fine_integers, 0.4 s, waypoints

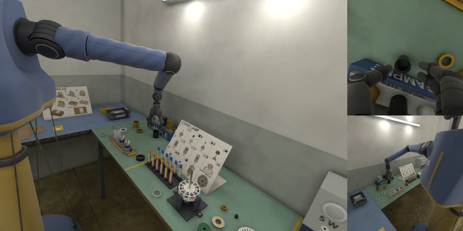R 517 -747 103, 0 0 -100, 57 82 0, 63, tips 0 -44 176, 15 42 178, -15 42 178. Base. Camera -833 -720 730, 93 -12 -36, -9 -99 10
51697,-74689,10273,-9335,-29972,63,6345,0,-4371,17628,1517,4214,17794,-1517,4235,17781,0,0,0

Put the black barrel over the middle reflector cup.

51899,-75770,9316,-8819,-30194,126,6407,0,-4401,17632,1517,4253,17799,-1517,4223,17786,3,3,-1
